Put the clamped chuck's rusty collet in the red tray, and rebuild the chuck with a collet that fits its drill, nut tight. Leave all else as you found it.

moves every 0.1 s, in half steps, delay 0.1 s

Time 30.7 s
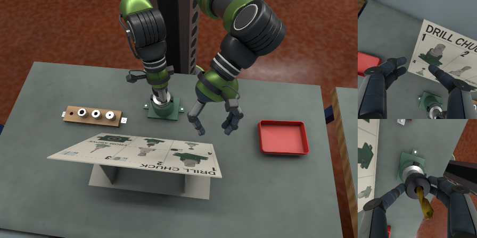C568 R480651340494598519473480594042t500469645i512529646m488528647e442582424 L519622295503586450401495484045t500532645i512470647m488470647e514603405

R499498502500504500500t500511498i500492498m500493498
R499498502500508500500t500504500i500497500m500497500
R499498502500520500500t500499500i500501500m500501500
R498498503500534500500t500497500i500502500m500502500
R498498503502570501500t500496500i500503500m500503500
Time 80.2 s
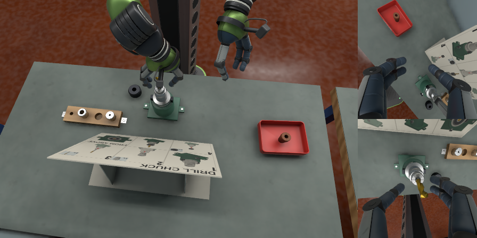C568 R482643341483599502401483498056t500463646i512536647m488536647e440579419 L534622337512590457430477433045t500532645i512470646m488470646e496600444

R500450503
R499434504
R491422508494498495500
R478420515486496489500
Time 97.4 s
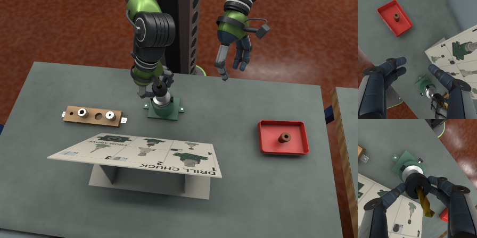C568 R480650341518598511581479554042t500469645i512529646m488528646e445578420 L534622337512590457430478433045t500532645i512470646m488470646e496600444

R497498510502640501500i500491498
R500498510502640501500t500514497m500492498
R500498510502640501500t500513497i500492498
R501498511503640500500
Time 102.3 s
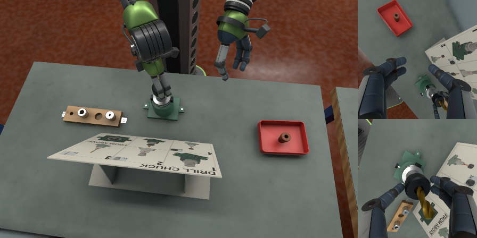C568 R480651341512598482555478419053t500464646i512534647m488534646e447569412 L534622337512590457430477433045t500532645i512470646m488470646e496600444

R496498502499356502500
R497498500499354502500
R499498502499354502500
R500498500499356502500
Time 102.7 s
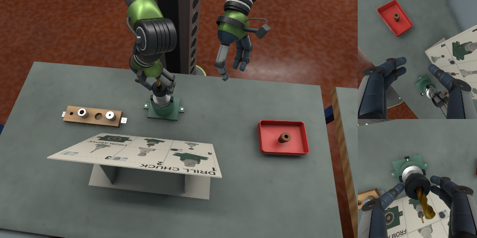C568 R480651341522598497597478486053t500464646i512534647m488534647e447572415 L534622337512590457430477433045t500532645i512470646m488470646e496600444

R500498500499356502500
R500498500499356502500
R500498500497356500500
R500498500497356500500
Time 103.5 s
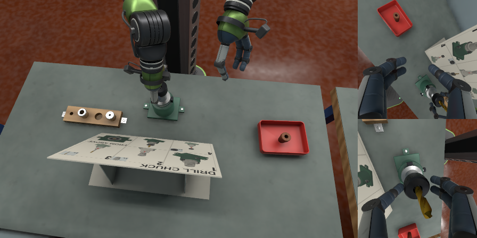C568 R481651341501597522505478597054t500464646i512534647m488534646e443581423 L534622337512590457430477433045t500532645i512470646m488470646e496600444

hold
hold
hold
hold
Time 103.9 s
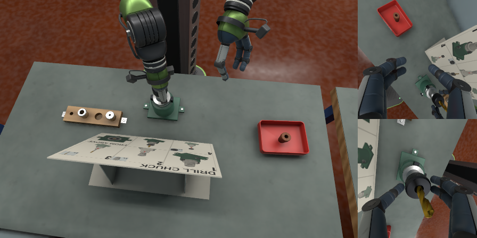C568 R481650340494598520473480594053t500464646i512534647m488534647e442582424 L534622337512590457430477433045t500532645i512470646m488470646e496600444

Rt500504500i500496500m500496500
Rt500505500i500495500m500495500
Rt500505500i500495500
Ri500498500m500498500
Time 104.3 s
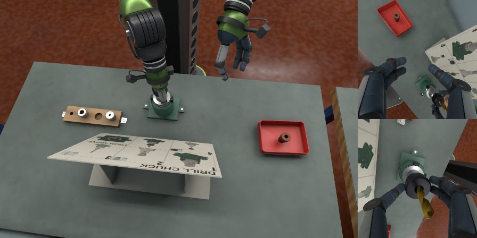C568 R480650340494598520473480594047t500467646i512531647m488531647e442582424 L534622337512590457430477433045t500532645i512470646m488470646e496600444

Rt500511497i500493498m500493498
Rt500519494i500486497m500487497
R499498504500506500500t500521493i500485496m500485496
R498498506502544501500t500521494i500484497m500485497
R496498505502586501500t500519495i500485497
R495498506500620500500t500517495i500486497m500487497
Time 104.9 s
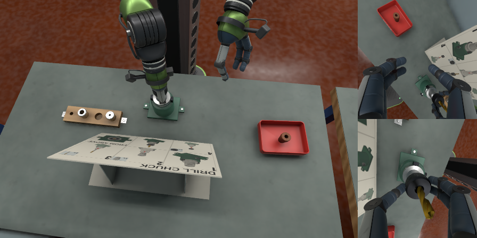C568 R480651340497598521485479597042t500470645i512529646m488529646e442582424 L534622337512590457430478433045t500532645i512470646m488470646e496600444

R495498506500634500500t500517496i500488497m500488497
R495498506500638500500t500515496i500489497m500490497
R495498506500640500500t500515497i500490498m500491498
R497498508500640503500i500491498
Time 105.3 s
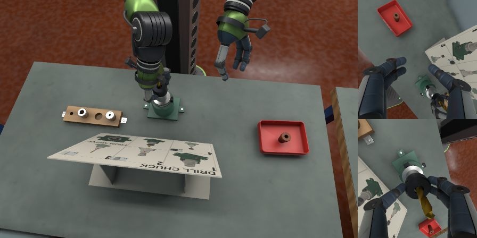C568 R480651340512598518554478582042t500469645i512529646m488529646e444580422 L534622337512590457430478433045t500532645i512470646m488470646e496600444

R497498508500640503500
R497498510502640501500
R498498509502640501500
R500498510502640501500
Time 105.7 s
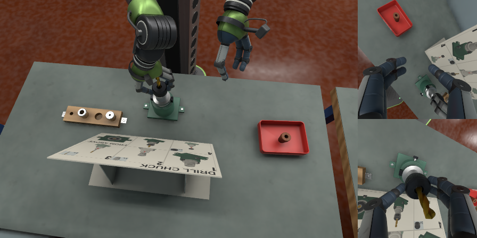C568 R480651341521598504596478519043t500469645i512529646m488529646e446576418 L534622337512590457430478433045t500532645i512470646m488470646e496600444

R500498510502640501500t500514497
R501498511502640501500
R503498510503640500500
R503498510501640498500
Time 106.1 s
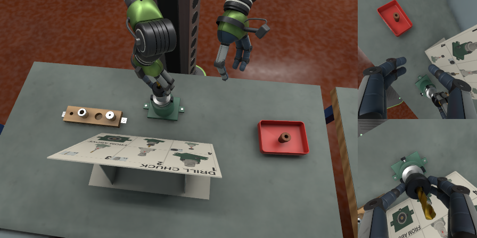C568 R480651341517598487580479444043t500469645i512529646m488529646e447571414 L534622337512590457430478433045t500532645i512470646m488470646e496600444

R504498508501640498500
R504498508501638498500
R505498507501638498500
R505498504501638498500
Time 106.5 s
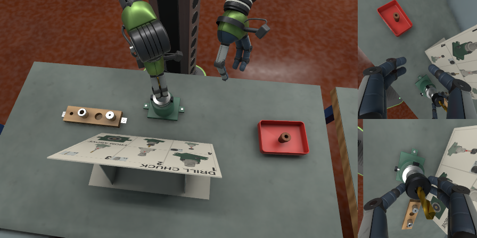C568 R480651341503598479516479404043t500469645i512529647m488529646e447569412 L534622337512590457430478433045t500532645i512470646m488470646e496600444

R505498504501638498500
R503498502501638498500
R504498501498640499500
R503498500498640499500t500512498
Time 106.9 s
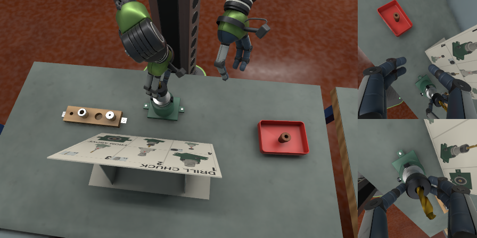C568 R481651341487598483443479421043t500470645i512530647m488530646e444572413 L534622337512590457430477433045t500532645i512470646m488470646e496600444

R503498500498640499500
R500498500498638499500m500491498
R500498500498638499500i500491498
R500498500498638499500t500511497
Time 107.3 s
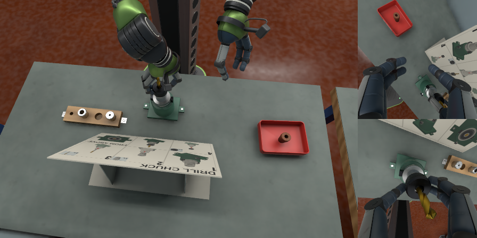C568 R481651341479598497403479486043t500469645i512529647m488529646e442577418 L534622337512590457430477433045t500532645i512470646m488470646e496600444

R498500499498638499500
R497498500498638499500
R497498500499632502500
R499498502499594502500
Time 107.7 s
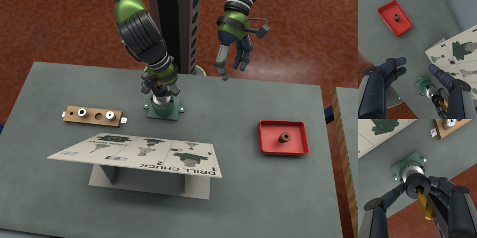C568 R481651341484598513422479559043t500469645i512529647m488529646e441581422 L534622337512590457430478433045t500532645i512470646m488470646e496600444

R500498503499552502500t500514497i500490498m500490498
hold
hold
R499498504
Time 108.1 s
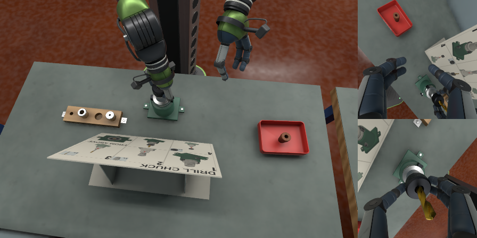C568 R481651340488598517444479580043t500469645i512529647m488529646e441582423 L534622337512590457430478433045t500532645i512470646m488470646e496600444

Rt500513497
R499498504500498500500t500507499i500495499m500495499
R499498504500494500500t500500501i500499500m500499500
R499498504500486500500t500498500i500502500m500502500
R501498506500476500500t500497500i500503500m500503500
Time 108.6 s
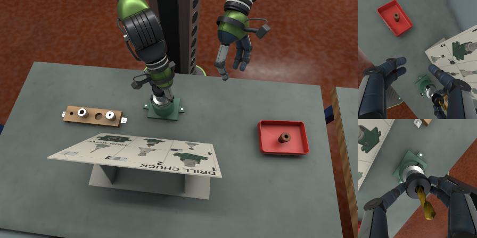C568 R481651340488598517443479579045t500468646i512530647m488530647e441582423 L534622337512590457430477433045t500532645i512470646m488470646e496600444

R501500506500450500500t500497499i500504500m500504500
R501500506500412500500
R501498506500380500500
R501496506500364500500
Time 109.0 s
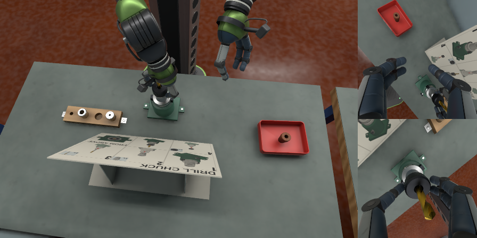C568 R481651341482598512420478556051t500465645i512534647m488533647e441581423 L534622337512590457430477433045t500532645i512470646m488470646e496600444

R501498506500358500500t500500501m500501500
R501498506500356497500
R501498506501354498500
R499496507501354498500
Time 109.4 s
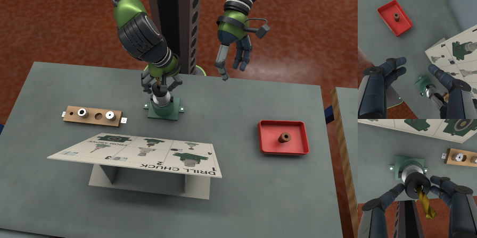C568 R481651341479598496404478481052t500465646i512534647m488534647e441579419 L534622337512590457430477433045t500532645i512470646m488470646e496600444

R499498507501356498500
R497498508501356498500
R496498505501356498500
R495498506503356500500
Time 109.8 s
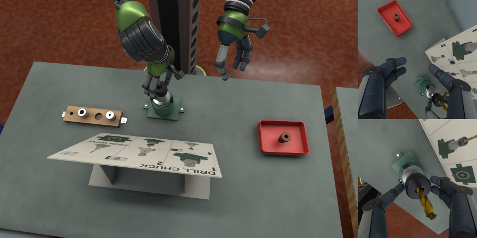C568 R480651341489598481450478416052t500465646i512534647m488534647e443574415 L534622337512590457430477433045t500532645i512470646m488470646e496600444

R496496505502356501500
R496498505502356501500
R496496505502356501500
R496498505502356501500
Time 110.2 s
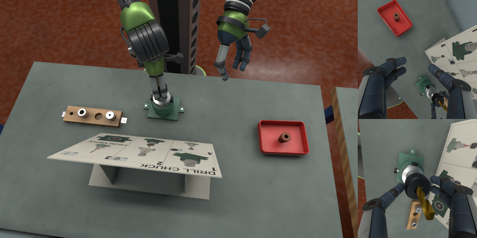C568 R480651341506598479527478406052t500465646i512534647m488534647e446569412 L534622337512590457430477433045t500532645i512470646m488470646e496600444

R495498503502354501500
R496498502499354502500
R497498500499354502500
R499498502499356502500
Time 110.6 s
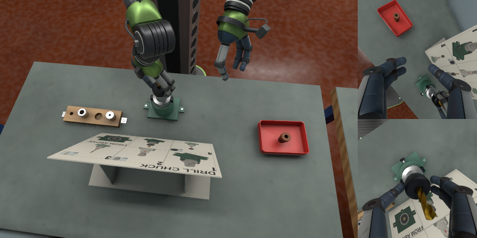C568 R480651341520598491588478457052t500465646i512534647m488534647e447570413 L534622337512590457430477433045t500532645i512470646m488470646e496600444

R500498500499356502500
R499498502499356502500
R498498499499356502500
R500498500499356502500
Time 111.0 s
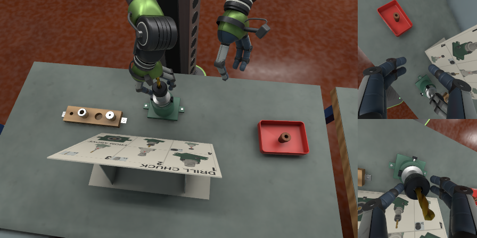C568 R480651341520598508591478536052t500464646i512534647m488534647e446575418 L534622337512590457430477433045t500532645i512470646m488470646e496600444

R501498498497356500500
R502498501497356500500
R502498501497356500500
R502498501497356500500
